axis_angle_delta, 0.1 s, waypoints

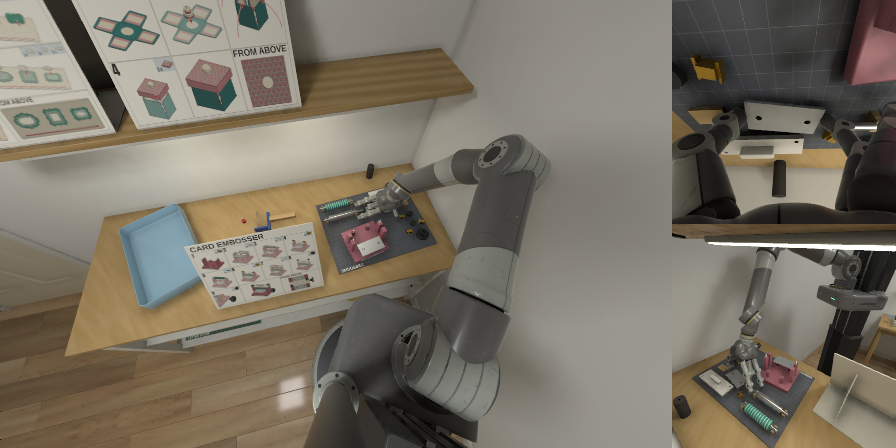R 661 190 32, 26 17 -95, -53 85 0, 102, tips 0 -64 176, 30 125 157, 0 61 178, -30 124 157. Base. Head 20 61. Camera 2 179 977, 46 17 -87, 35 -94 0

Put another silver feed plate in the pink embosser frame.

position: -0.1 0.2 -0.2; rotation: -0.37 0.83 0.42 0.5; gripper: 8.7; thumb: 0.0 0.2 0.0; index: 0.0 -0.3 0.3; middle: 0.0 -1.0 0.0; ring: 0.0 -0.3 0.3
base: 0.0 0.0 0.0
head: -0.2 -0.1
